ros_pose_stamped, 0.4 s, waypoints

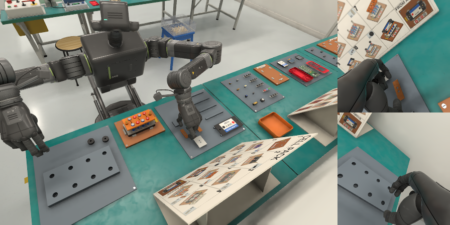R 524 -382 146, 1 0 -100, 100 0 1, 38, tips 15 20 125, 24 74 125, 6 73 125, -10 40 66, -21 39 59. L 631 90 20, -1 0 -100, -100 0 1, 31, tips 16 -16 107, 16 -78 108, 6 -44 74, -10 -40 66, -22 -39 59. Base. Camera 960 -217 639, -55 37 -75, 50 86 5
right_pose: {position: {x: 0.5240, y: -0.3818, z: 0.1463}, orientation: {x: 0.706, y: 0.709, z: 0.002, w: 0.002}}
right_gripper: {position: 0.0382}
right_thumb: {thumb_x: 0.0148, thumb_y: 0.0203, thumb_z: 0.1245}
right_index: {index_x: 0.0236, index_y: 0.0736, index_z: 0.1253}
right_middle: {middle_x: 0.0063, middle_y: 0.0734, middle_z: 0.1250}
right_ring: {ring_x: -0.0099, ring_y: 0.0399, ring_z: 0.0664}
right_little: {little_x: -0.0215, little_y: 0.0391, little_z: 0.0594}
left_pose: {position: {x: 0.6308, y: 0.0904, z: 0.0200}, orientation: {x: 0.707, y: -0.708, z: -0.002, w: 0.002}}
left_gripper: {position: 0.0305}
left_thumb: {thumb_x: 0.0156, thumb_y: -0.0156, thumb_z: 0.1074}
left_index: {index_x: 0.0158, index_y: -0.0785, index_z: 0.1075}
left_middle: {middle_x: 0.0064, middle_y: -0.0438, middle_z: 0.0740}
left_ring: {ring_x: -0.0097, ring_y: -0.0398, ring_z: 0.0658}
left_little: {little_x: -0.0215, little_y: -0.0389, little_z: 0.0594}
base: {forward: 0.0000, left: 0.0000, turn_left: 0.000}

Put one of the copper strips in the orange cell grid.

right_pose: {position: {x: 0.5242, y: -0.3817, z: 0.1462}, orientation: {x: 0.706, y: 0.709, z: 0.002, w: 0.002}}
right_gripper: {position: 0.0379}
right_thumb: {thumb_x: 0.0150, thumb_y: 0.0205, thumb_z: 0.1240}
right_index: {index_x: 0.0236, index_y: 0.0737, index_z: 0.1247}
right_middle: {middle_x: 0.0062, middle_y: 0.0736, middle_z: 0.1251}
right_ring: {ring_x: -0.0099, ring_y: 0.0399, ring_z: 0.0665}
right_little: {little_x: -0.0213, little_y: 0.0391, little_z: 0.0592}
left_pose: {position: {x: 0.6310, y: 0.0907, z: 0.0010}, orientation: {x: 0.707, y: -0.708, z: -0.001, w: 0.002}}
left_gripper: {position: 0.0307}
left_thumb: {thumb_x: 0.0155, thumb_y: -0.0154, thumb_z: 0.1074}
left_index: {index_x: 0.0156, index_y: -0.0785, index_z: 0.1074}
left_middle: {middle_x: 0.0064, middle_y: -0.0438, middle_z: 0.0741}
left_ring: {ring_x: -0.0098, ring_y: -0.0400, ring_z: 0.0656}
left_little: {little_x: -0.0213, little_y: -0.0389, little_z: 0.0594}
base: {forward: 0.0001, left: -0.0001, turn_left: 0.000}
